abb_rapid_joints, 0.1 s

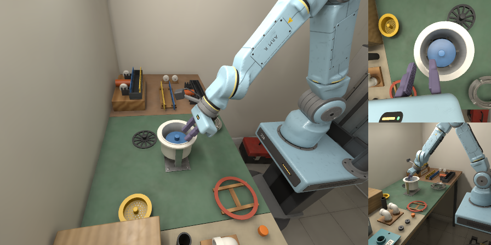R joints 7 25 18 119 105 -11 81, 591 55 156, 57 3 -82, 5 -100 0, 28. Torso joints 523. Camera 692 423 513, -18 -74 -65, -98 17 8
MoveAbsJ [7.5,24.9,17.7,119.2,105.0,-10.8,80.6], vmax, fine, tool0;
g_MoveTo 28.0;
Set_torso [523.3];

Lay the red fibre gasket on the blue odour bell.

MoveAbsJ [6.7,23.5,18.1,122.3,95.1,0.7,71.8], vmax, fine, tool0;
